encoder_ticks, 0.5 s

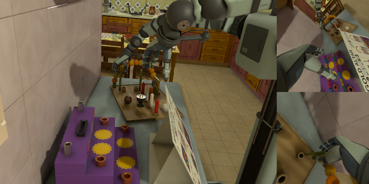R joints 98 19 -34 53 -40 -6 -7, 609 -449 127, -8 -9 -99, 98 16 -9, 27, tips 12 19 105, 18 59 106, 3 59 105, -10 59 102. L joints 141 31 19 85 -1 -52 -79, 546 203 377, 0 0 -100, -28 96 0, 81, tips 13 10 103, 18 -89 104, 3 -89 105, -11 -90 102. Torso joints 821. Base. Camera 711 870 614, -15 -90 -41, -99 13 8
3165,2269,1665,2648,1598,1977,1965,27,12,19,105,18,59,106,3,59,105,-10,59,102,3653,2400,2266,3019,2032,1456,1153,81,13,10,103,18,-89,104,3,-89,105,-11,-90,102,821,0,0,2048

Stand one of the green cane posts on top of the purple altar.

3055,2297,1718,2535,1626,1975,1979,6,12,30,104,18,48,105,3,49,105,-10,48,102,3653,2400,2265,3020,2032,1456,1153,81,13,10,103,18,-89,104,3,-89,105,-11,-90,102,821,0,0,2048
